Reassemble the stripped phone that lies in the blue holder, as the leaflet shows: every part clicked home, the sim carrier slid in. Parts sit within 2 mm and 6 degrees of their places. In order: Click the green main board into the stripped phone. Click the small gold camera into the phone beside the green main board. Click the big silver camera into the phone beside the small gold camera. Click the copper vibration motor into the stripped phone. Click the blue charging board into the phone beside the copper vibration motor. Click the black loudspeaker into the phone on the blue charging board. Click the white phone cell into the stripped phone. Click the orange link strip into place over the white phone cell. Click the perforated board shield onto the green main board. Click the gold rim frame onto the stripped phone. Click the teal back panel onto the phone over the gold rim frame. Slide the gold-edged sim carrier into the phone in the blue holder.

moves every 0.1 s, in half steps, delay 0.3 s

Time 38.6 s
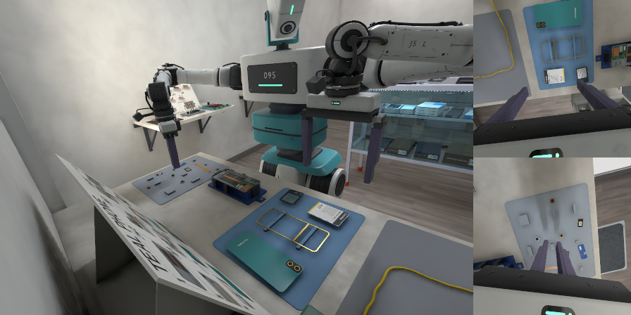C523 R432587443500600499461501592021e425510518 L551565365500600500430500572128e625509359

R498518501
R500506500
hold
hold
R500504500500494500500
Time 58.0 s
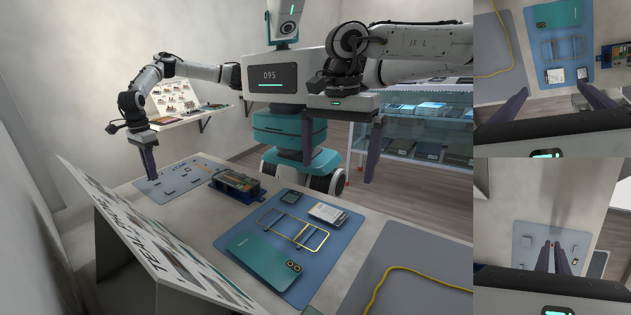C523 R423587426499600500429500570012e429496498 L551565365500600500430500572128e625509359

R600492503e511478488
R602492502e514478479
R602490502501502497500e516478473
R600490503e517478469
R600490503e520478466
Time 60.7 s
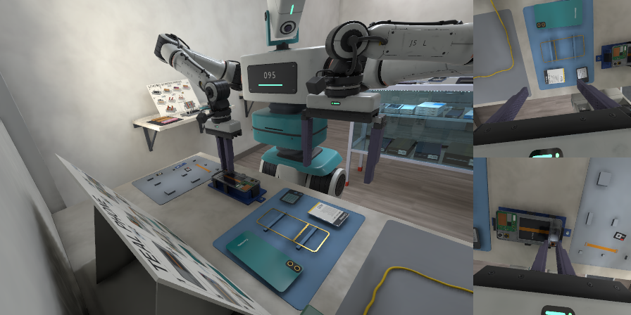C523 R484587428500600499429500571004e440485479 L551565365500600500430500572128e625508359

hold
hold
R500500500500500500495
hold
hold
R500506500
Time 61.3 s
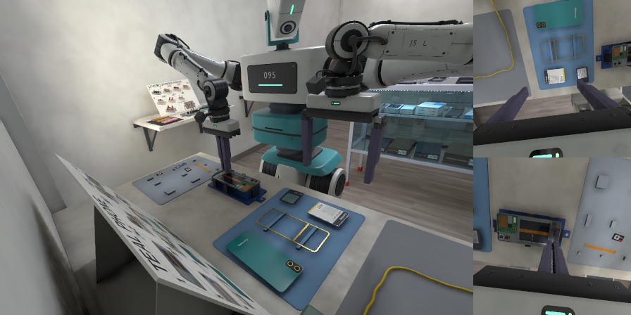C523 R483586427500600499429500571004e440485479 L551565365500600500430500572128e625508359

R500514500
R500516500
R500514500
R500516500
hold
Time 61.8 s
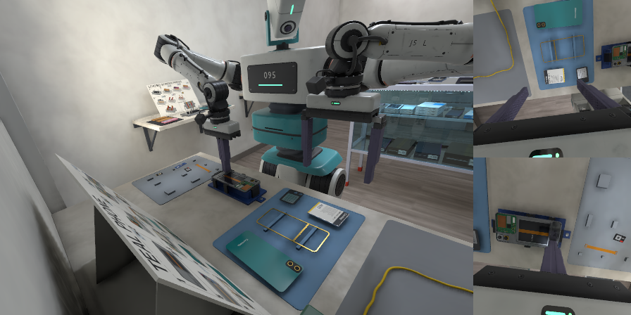C523 R483588427500600499429500571000e440486478 L551565365500600500430500572128e625508359

hold
R500494500e504492501
R495478504500500500530e503484514
R472468522500498500500e487484544
R447472543500496500500
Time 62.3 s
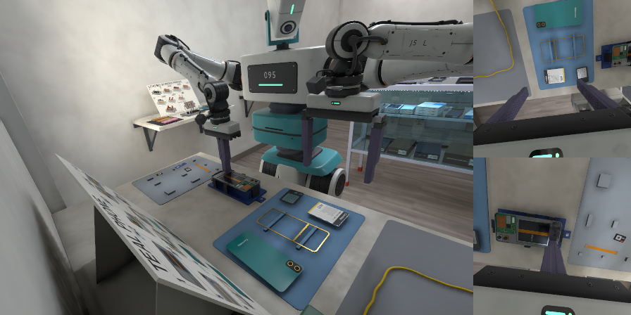C523 R483588427500600500430500571000e440485478 L551565365500600500430500572128e625508359

R428488557500494500500
R420504564500492500500
R416510566500492500500e474520599
R416512566503494501500e476534601
R416512566503494501500e478554604
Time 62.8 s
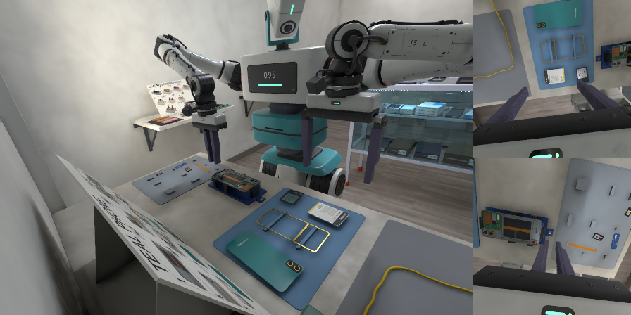C523 R468583439500600499426501568030e433485499 L551565365500600500430500572128e625508359

R416512566501492502500e485566608
R416510566501492502500e498560602
R418512565503494501500e507556590
R424514557503494501500
R436520549501494502500
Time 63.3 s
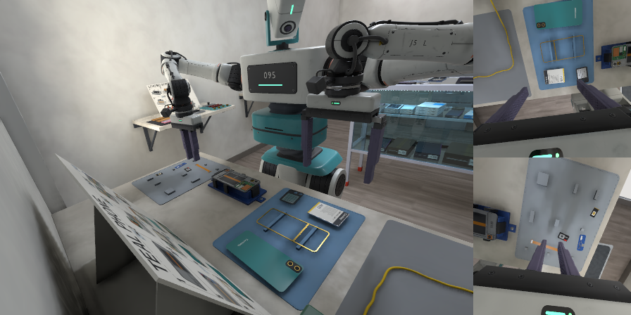C523 R445586458501600499422501562030e429500529 L551565365500600500430500572128e625508359

R461528530
R483530512
R494518502
hold
hold
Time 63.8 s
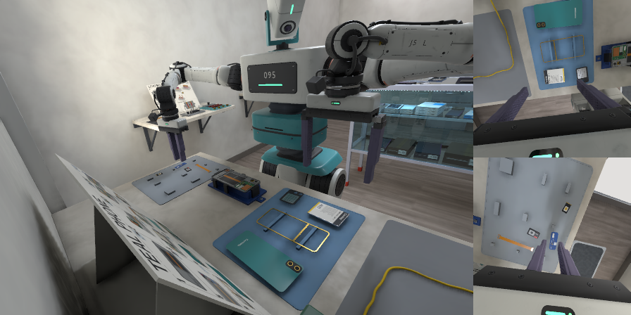C523 R432592468501600499419501559030e431508542 L551565365500600500430500572128e625508359

hold
hold
R499500498
hold
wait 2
R500508500
